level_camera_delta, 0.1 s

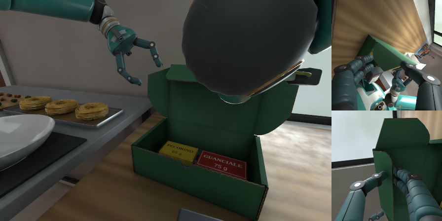R 146 52 311, 43 25 87, -12 97 -22, 0, tips 0 -7 143, 12 9 147, -12 9 147. L -53 51 444, 64 70 -31, 77 -60 22, 60, tips 0 40 145, 12 -38 147, -12 -38 147. Base. Head 21 21. Camera 260, 0 36 93, 100 0 0

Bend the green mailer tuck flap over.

R501516501501500499501t500521489i500481490m500482490 L500500501500500500501t500500500i500500500m500500500 B500500500 E500500
